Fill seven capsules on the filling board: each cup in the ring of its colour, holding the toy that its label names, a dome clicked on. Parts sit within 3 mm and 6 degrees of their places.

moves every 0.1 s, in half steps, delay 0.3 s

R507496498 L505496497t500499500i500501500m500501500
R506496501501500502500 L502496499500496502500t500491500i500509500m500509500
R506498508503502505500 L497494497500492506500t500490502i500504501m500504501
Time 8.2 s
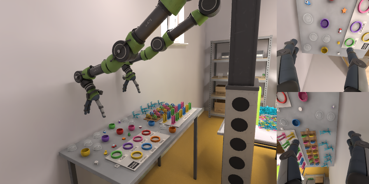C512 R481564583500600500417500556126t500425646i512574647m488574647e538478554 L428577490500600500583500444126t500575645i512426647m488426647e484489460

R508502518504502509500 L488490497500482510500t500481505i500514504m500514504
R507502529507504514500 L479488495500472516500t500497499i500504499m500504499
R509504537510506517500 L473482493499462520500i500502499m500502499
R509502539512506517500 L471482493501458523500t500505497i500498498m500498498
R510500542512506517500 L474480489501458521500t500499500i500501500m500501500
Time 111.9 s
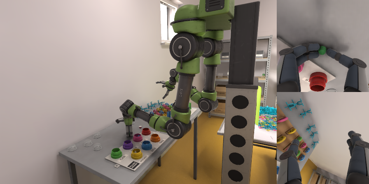C512 R544573614445543571473410534126t500425646i512574647m488574647e613584526 L475628514500600500491500600015t500516629i512485630m488485630e543583441

Li500500499m500505500
Lt500496498i500503499m500500499
Lm500499499
Lt500496499
hold
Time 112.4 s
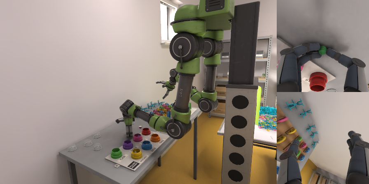C512 R544573614445543571473410534126t500425646i512574647m488574647e613584526 L475628514500600500491500600011t500516630i512485631m488491631e543583441

hold
hold
hold
hold
L502480499
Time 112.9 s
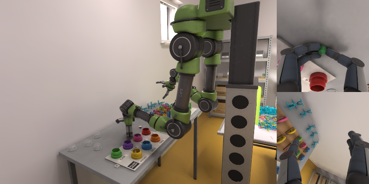C512 R544573614445543571473410534126t500425646i512574647m488574647e613584526 L475628514500600500491500600009t500514629i512485631m488490630e543583441

L505460495
L519432488
L538418479
L567424463
L593442449
L610468439
L617486434i500504498
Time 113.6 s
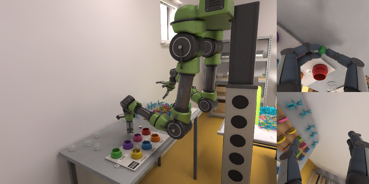C512 R544573614445544571473410534126t500425646i512574647m488574647e613584526 L478619512500600500491500600009t500514629i512485631m488490630e544584440

L619498435m500501500
L617504436
L605512442
L589520450
L560530465
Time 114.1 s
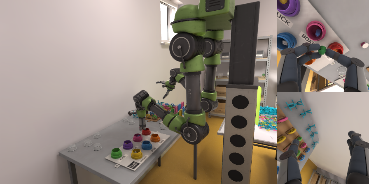C512 R544573614445543571473410534126t500425646i512574647m488574647e613584526 L500611500499600500491500600009t500514629i512485631m488490630e560583425

L533534482i500503499
L512528493t500499500i500501500
Lt500501500i500499500m500499500
L500506500t500502500i500498500m500497500
L500504500t500504500i500496500m500496500
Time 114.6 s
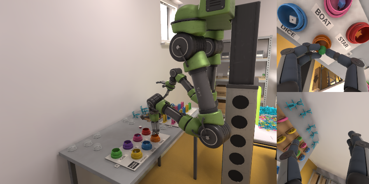C512 R544573614445543571473410534126t500425646i512574647m488574647e613584526 L517616491499600500491500600009t500514629i512485631m488490630e573578408

L502500499t500505500i500495500m500495500
L502494499m500493501
L502480499t500503500i500499500
L500470498
L500468500m500498500
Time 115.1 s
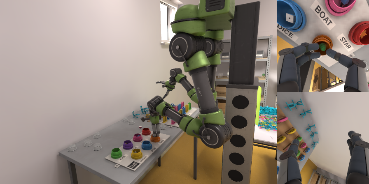C512 R544573614445543571473410534126t500425646i512574647m488574647e613584526 L517618491500600500491500600016t500517630i512482631m488487630e573578408

L500476500
L500486500
hold
hold
hold
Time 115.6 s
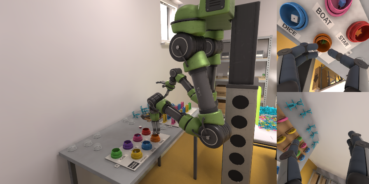C512 R544573614445543571473410534126t500425646i512574647m488574647e613584526 L517613491500600500491500600022t500520630i512481631m488481631e572579409

Lt500502502i500498502m500497502
Lt500514512i500487511m500486511
Lt500534518i500467517m500466518
Lt500546514i500457514m500457514
Lt500540505i500462506m500462506
hold
Lt500511498i500486498m500486498
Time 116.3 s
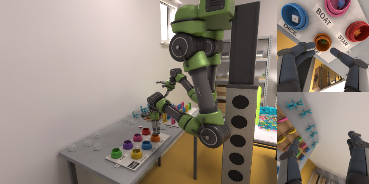C512 R544573614445543571473410534126t500425646i512574647m488574647e613584526 L517613491500600500491500600048t500533641i512468642m488468642e572579409

hold
hold
L502490500t500491500i500509500m500509500
L503480503t500488500i500512500m500512500
L510476519500504500500m500511500
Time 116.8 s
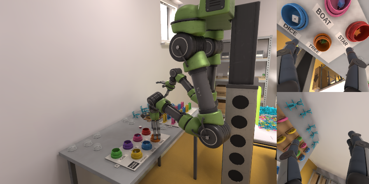C512 R544573614445543571473410534126t500425646i512574647m488574647e613584526 L517613491500600500491500600126t500574646i512427647m488427647e572579409

L518480537500510500500t500490499i500509499m500510499
L527486556500520500500t500489499i500510499m500510499
L532490570500526500500t500489500i500511500m500511500
L535494575500532500500t500488500i500512500m500512500
L535496577500536498500t500487500i500512500m500512500
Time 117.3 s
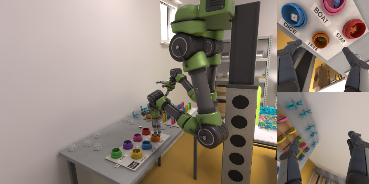C512 R544573614445543571473410534126t500425646i512574647m488574647e613584526 L518610493500600500493500600106t500562646i512439647m488440647e569580410

L533496574500538498500t500488500i500512500m500512500
L532498572500538498500t500489500i500512500m500511500
L532498570500538500500t500497500i500503500m500503500
L534500570502538500500t500497500i500502500m500502500
L534502572502536500500t500498500i500502500m500502500
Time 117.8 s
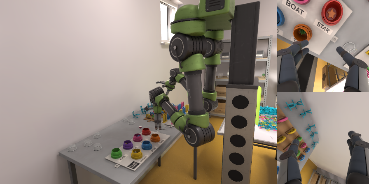C512 R544573614445544571473410534126t500425646i512574647m488574647e613584526 L526609511500600499519501598067t500542645i512458647m488458647e557583422

L533504574502534499500t500495500i500504500m500504500
L532508570500530498500t500499500i500501500m500501500
L530514563500526498500t500495499i500504499m500504499
L522520545500518500500t500501500i500501500m500501500
L514524526
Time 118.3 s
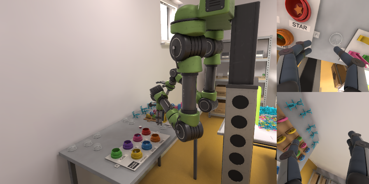C512 R544573614445543571473410534126t500425646i512574647m488574647e613584526 L532609525499600500542500591058t500537646i512463647m488463647e552584433

L506520510t500502500
L503514503
hold
hold
L500500498
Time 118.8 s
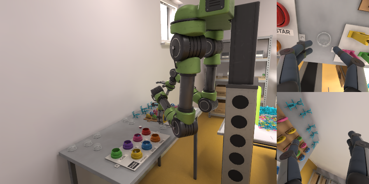C512 R544573614445544571473410534126t500425646i512574647m488574647e613584526 L536613534500600499554501584055t500537645i512464647m488465647e550584441

hold
hold
L498508500
L495520503
L495532503
L497538503
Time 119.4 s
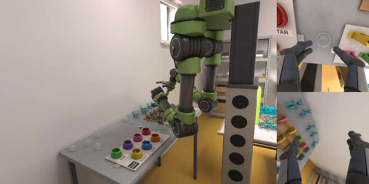C512 R544573614445544571473410534126t500425646i512574647m488574647e613584526 L536614535500600500553500585055t500537645i512464647m488465647e550584441

L500536500
L500528500t500496500i500504500m500504500
L500516498t500495500i500505500m500505500
L500508498i500505500m500505500
Lt500495500i500505500m500505500
